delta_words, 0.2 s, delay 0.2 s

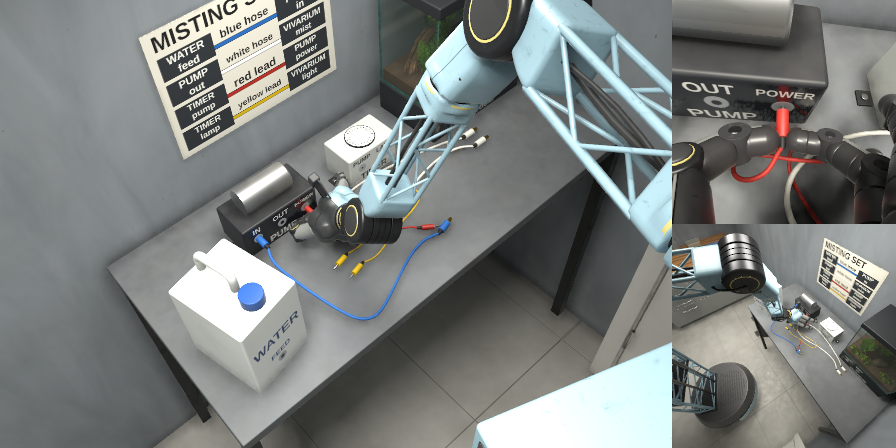R -134 1065 894, -45 64 62, 77 -7 63, 5, tips 0 -16 157, 30 95 176, 0 12 159, -30 95 176. Camera 1106, -6 78 63, 100 8 0

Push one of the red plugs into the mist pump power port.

R right 1 up 2 tipaway 0 close 5t500514492i500500500m500478487r500500500
